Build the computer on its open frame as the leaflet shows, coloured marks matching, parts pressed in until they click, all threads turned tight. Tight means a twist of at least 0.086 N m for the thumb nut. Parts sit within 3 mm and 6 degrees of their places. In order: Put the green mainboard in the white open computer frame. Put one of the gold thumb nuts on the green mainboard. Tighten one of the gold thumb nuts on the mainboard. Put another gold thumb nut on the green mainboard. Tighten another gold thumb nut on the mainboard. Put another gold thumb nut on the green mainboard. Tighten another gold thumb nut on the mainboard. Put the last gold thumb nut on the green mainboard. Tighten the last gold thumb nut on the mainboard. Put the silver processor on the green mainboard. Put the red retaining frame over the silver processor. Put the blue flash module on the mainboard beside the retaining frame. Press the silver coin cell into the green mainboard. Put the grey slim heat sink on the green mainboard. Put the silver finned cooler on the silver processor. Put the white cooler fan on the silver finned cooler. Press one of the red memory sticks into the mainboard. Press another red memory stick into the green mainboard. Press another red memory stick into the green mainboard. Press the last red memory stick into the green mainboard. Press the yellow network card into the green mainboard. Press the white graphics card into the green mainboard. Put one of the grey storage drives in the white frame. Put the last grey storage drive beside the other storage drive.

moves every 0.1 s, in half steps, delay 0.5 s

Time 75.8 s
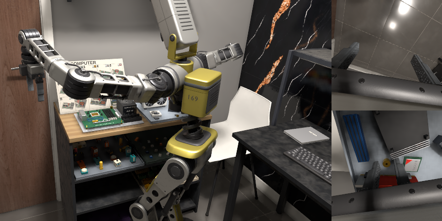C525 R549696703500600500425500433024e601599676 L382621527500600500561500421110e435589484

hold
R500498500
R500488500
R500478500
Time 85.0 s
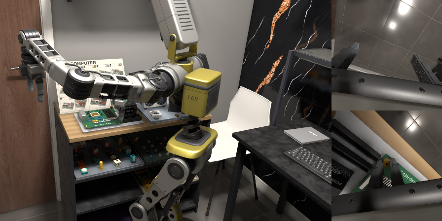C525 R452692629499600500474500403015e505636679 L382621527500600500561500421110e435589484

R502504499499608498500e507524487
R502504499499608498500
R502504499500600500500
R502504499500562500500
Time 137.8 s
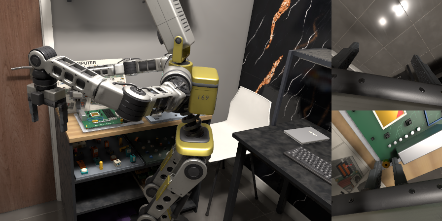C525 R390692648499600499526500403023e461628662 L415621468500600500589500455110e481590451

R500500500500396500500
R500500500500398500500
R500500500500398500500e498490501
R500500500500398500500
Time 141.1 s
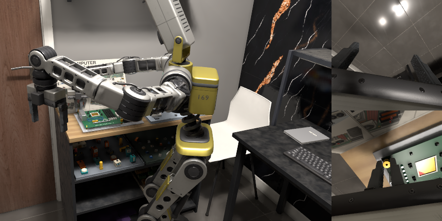C525 R390692648500600500598500520015e460625661 L415621468500600500589500455110e481590451

R499500498500602500500
R499500498500602500500
R499500498498602501500
R501500497498602501500
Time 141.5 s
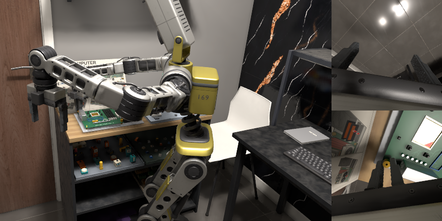C525 R390692648500600500583500445015e460626661 L415621468500600500589500455110e481589451

R501500497500602500500e501500502
R501500497500602500500
R501500497498602501500
R501500497498604501500
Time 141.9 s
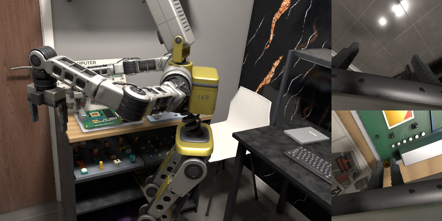C525 R390692648500600500520500402015e460627661 L415621468500600500589500455110e481589451

R501500497498604501500
R501500497500602500500
R501500497500602500500e498500496
R499500498498602501500
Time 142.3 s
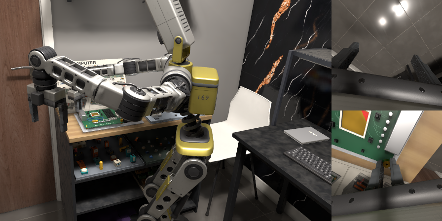C525 R390692648500600500446500416015e460628661 L415621468500600500589500455110e481590451

R499500498498602501500
R499500498498602501500
R499500498500602500500
R499500498500602500500e499502498
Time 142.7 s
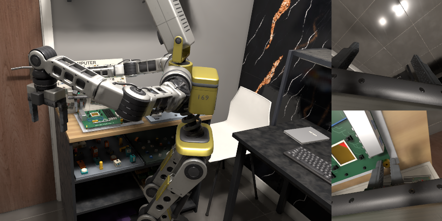C525 R390692649499600501402500479015e461629661 L415621468500600500589500455110e481590451

R499500498498596501500
R499500498498560501500
R499500498500520500500
hold
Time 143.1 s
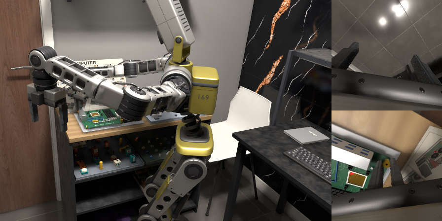C525 R390692648500600500411500545015e461630660 L415621468500600500589500455110e481589451

hold
R499500498500500500510
R499500498500500500508
hold
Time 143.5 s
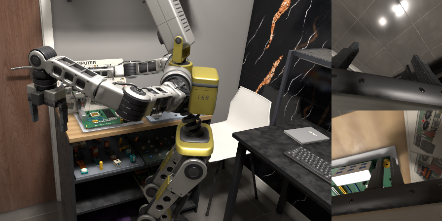C525 R390692648500600500457500590015e461631660 L415621468500600500589500455110e481590451

hold
R501500502500476500500
R501500502500434500500
R500500500500406500500
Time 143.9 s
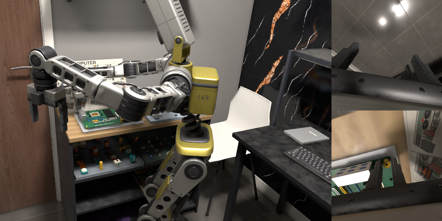C525 R390692648500600500458500591024e461631660 L415621468500600500589500455110e481590451

R500500500500398500500
R500500500500398500500e501490506
R498500501500398500500
R498500501500398500500
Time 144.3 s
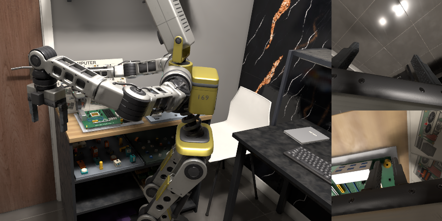C525 R390692648500600501451500587023e461631660 L415621468500600500589500455110e481590451

R500502500500398500500
R502500499500398500500
R502500499499398498500
R500500500499398498500e498488501
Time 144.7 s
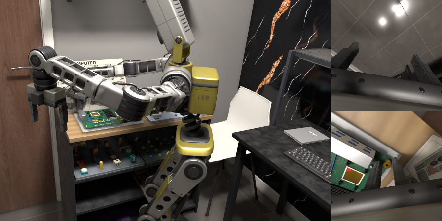C525 R390693648500600501405500531023e461630660 L415621468500600500589500455110e481590451

R500500500500396500500
R500498500500396500500
R500500500500398500500
R500500500500398500500
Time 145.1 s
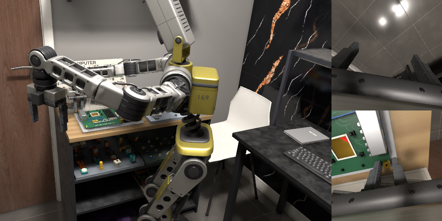C525 R390692648499600500415500447023e461629661 L415621468500600500589500455110e481590451

R500500500500398500500
R500500500500398500500
R500500500500398500500e498492501
R500500500500398500500
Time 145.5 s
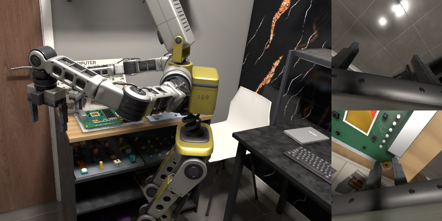C525 R390692648500600500468500405023e460628661 L415621468500600500589500455110e481589451

R500500500500398500500
R500500500500398500500
R500500500500396500500
R500500500500396500500
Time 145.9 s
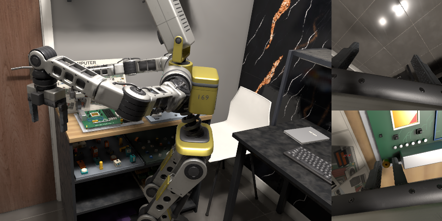C525 R390693648500600499553500415023e460627661 L415621468500600500589500455110e481589451

R500500500500398500500e498490501
R500500500500398500500
R498500501501398502500
R500500500500398500500
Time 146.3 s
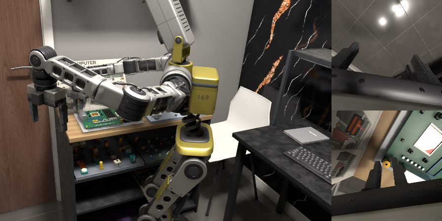C525 R390693648500600499597500477023e460626661 L415621468500600500589500455110e481589451

R500500500500398500500
R500500500500398500500
R500500500500398500500
R500500500500420500500e499492503
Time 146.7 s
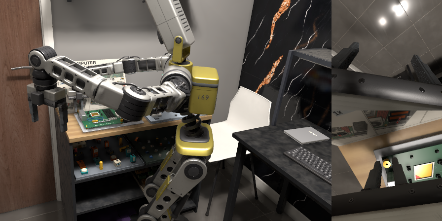C525 R390693648501600500585500552023e460625661 L415621468500600500589500455110e481589451

R500500500500462500500
hold
R500500500500500500500
hold
